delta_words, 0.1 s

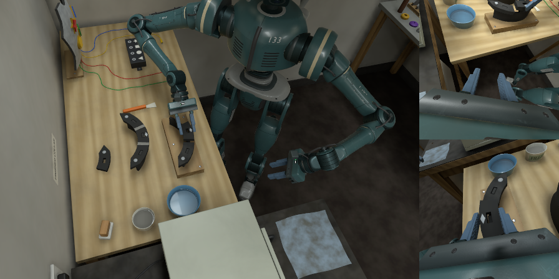R -26 1034 766, 24 64 -73, -96 3 -29, 42. L 291 1013 581, -69 70 17, 24 1 97, 40. Base. Camera 1139, 5 82 57, 100 -6 0

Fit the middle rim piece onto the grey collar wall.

R right 1 down 8 near 1 tipleft 1 close 11 L tipaway 0
